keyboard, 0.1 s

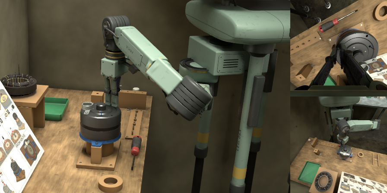R -68 588 1468, 0 100 0, -49 0 -87, 8. Base. Camera 768, 2 36 93, 100 -6 0

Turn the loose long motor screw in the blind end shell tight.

> z15
